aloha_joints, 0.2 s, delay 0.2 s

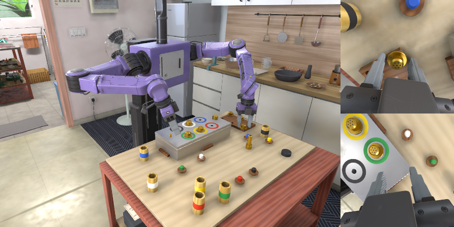R joints 133 93 45 127 -64 -81 7, 429 -310 157, 24 29 -93, 77 -64 0, 47. L joints 101 26 56 86 -55 -74 24, 541 124 48, 0 0 -100, -76 -65 0, 47. Torso joints 732. Base. Camera 1010 -970 634, -62 67 -42, 74 68 -1
[1.768, 0.447, 0.983, 1.494, -0.965, -1.291, 0.425, 0.50, 2.313, 1.629, 0.792, 2.223, -1.117, -1.415, 0.115, 0.50, 0.732, 0.000, 0.000, 0.000]

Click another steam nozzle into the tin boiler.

[1.765, 0.445, 0.980, 1.493, -0.969, -1.284, 0.429, 0.50, 2.313, 1.629, 0.792, 2.223, -1.117, -1.414, 0.115, 0.50, 0.732, 0.000, 0.000, 0.000]
